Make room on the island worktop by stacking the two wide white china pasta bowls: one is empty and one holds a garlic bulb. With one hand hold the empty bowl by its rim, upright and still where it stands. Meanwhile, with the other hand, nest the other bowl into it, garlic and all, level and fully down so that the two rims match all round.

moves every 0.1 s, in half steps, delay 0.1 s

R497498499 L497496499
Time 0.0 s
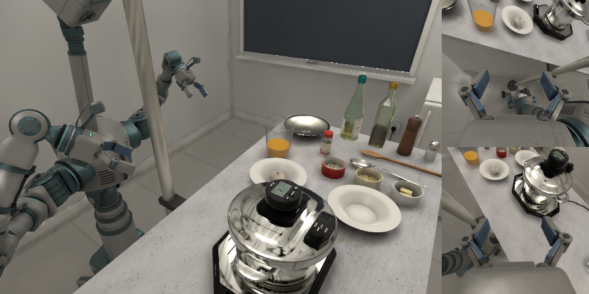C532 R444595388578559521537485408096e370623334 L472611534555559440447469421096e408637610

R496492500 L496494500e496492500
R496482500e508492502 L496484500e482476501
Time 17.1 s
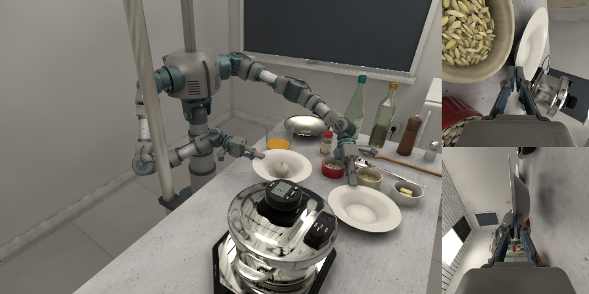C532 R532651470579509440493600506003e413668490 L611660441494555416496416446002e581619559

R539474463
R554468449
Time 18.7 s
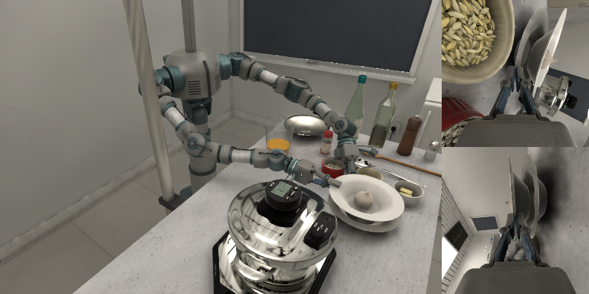C532 R590653427580509440494600507003e470644489 L611660441493554416496416446002e582619560

R492516502509502499500
R492504502506502499500
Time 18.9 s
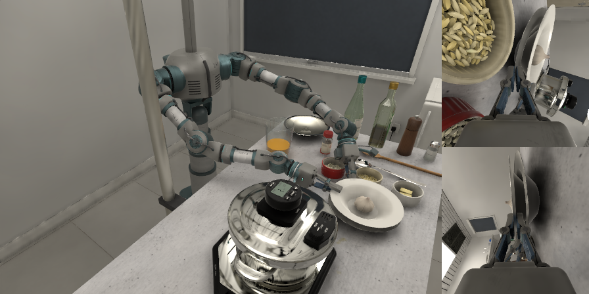C532 R590657427579513441492599511003e472643490 L611660441493554416496416446002e582619560

hold
R495494503
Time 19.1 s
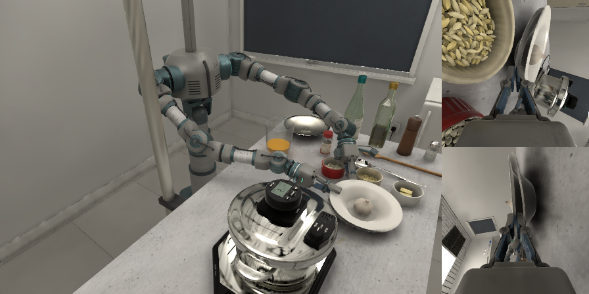C532 R590658427579515440492599513003e473643490 L611660441494555416495416446002e582619560

hold
hold
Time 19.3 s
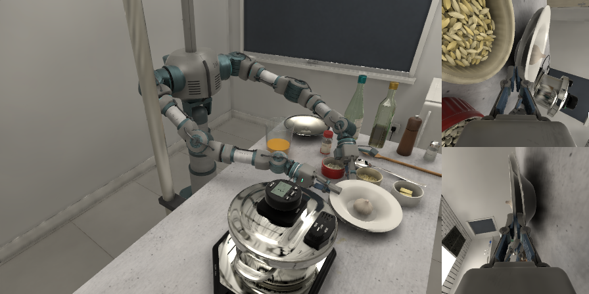C532 R590658427579514440492599513003e473643490 L611660441494555416495416446002e582619560

R494492501500500500510 L495494503
R492490502500500500506
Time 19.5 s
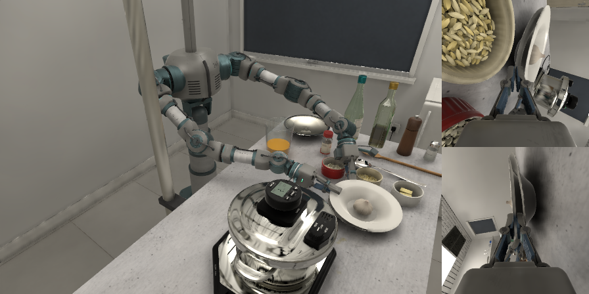C532 R590658427579515440492599514003e473643490 L611660441494555416495416446002e582619560

R487490505
R483498510
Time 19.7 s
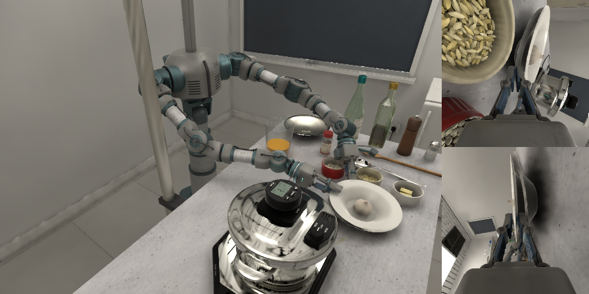C532 R590657427579515440492599514012e473642489 L611660441494555416495416446002e582619560

R474498515
R466498520
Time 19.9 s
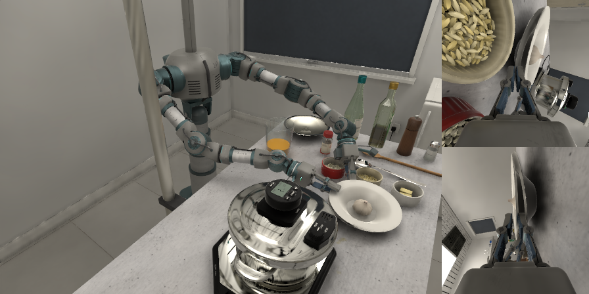C532 R588657428579515440492599514012e471644489 L611660441494555416495416446002e582619560

R462496525500500500500
R460496526500500500504 L495494503501500502510
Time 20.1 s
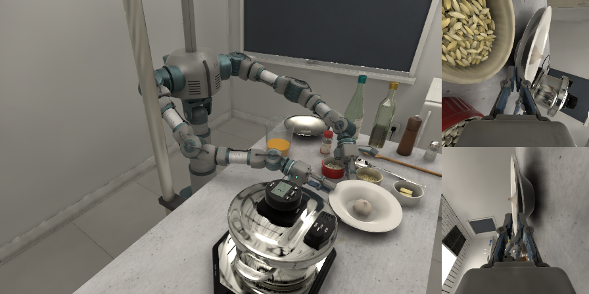C532 R585657431579515440492599513012e466647488 L611660441494555416495416446002e582619560

R467490522500500500500e467512487 L495496503502500499506
R472484519500500500507 L496496505
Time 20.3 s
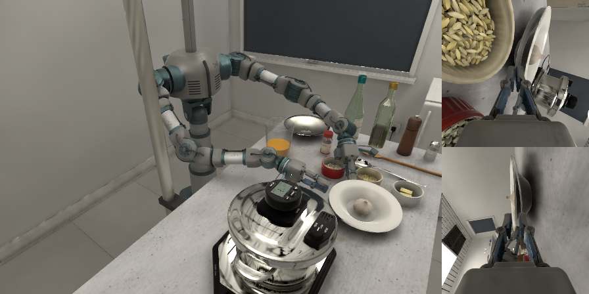C532 R581657434579515440492599514016e461651487 L611660441493555417496416446006e582619560

R474476518 L495492508
R472474519501500502509 L494494513
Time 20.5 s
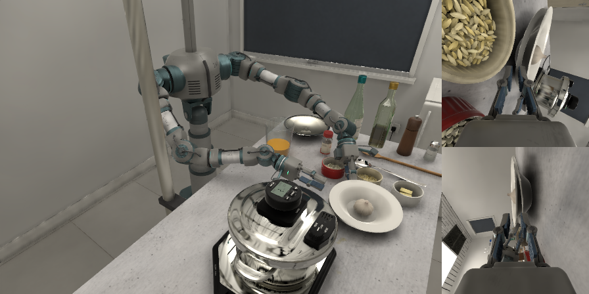C532 R578655436579515440491599513021e458651485 L611660441494555417495417445012e582619560

R468468521502500503500 L497494518
R467464522500500504511 L499494522
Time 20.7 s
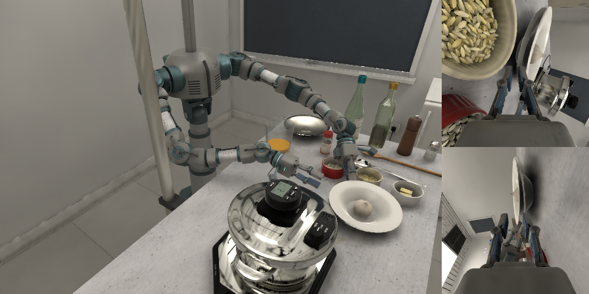C532 R575653438579516440490599514030e455652484 L611660443494555417495417445012e583619561

R468462524501498506500 L498490524
R467460522502498508512 L498486527498500501506
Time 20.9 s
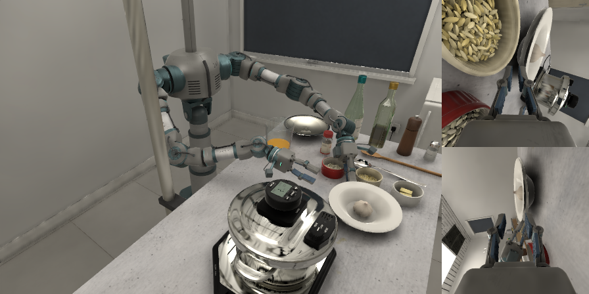C532 R572649440578518441489598514039e451652482 L611660445494555417495417445012e584619564

R467458522502500508500 L497468530
R468458521502500511510 L497452534500500500527
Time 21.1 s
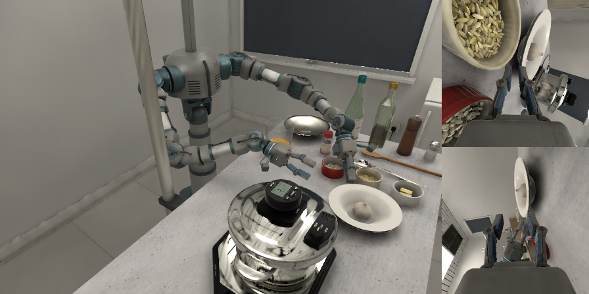C532 R569645443578521441485598515050e449651479 L611659448494555416496416446017e587618567

R473460521502498511500 L499432538
R475466517502500508504 L500424539500500500534
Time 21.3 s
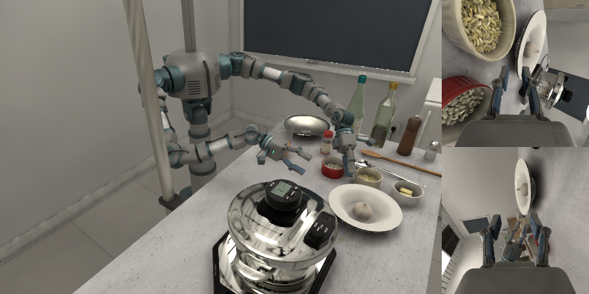C532 R566641445577524442481597516057e447649477 L612653451494555416496416446034e590616572

R482476513503500505500 L499430533
R488484507 L497446523
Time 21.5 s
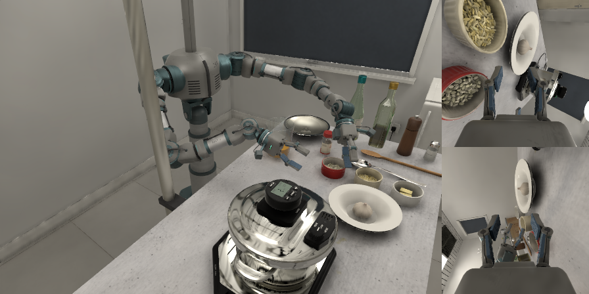C532 R563638447577527442479596517060e446647475 L612645455494554416496416446057e593611577

R494490501 L497470511
hold
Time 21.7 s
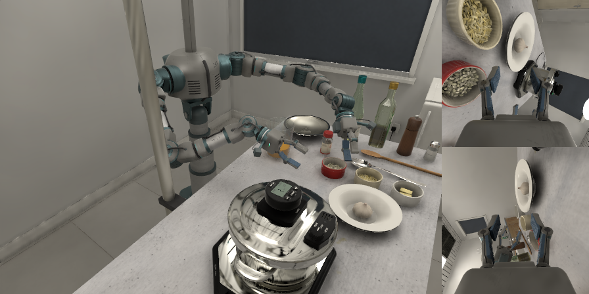C532 R563637448577528442478596517060e445647474 L612640457494554416496416446060e594608580

hold
hold
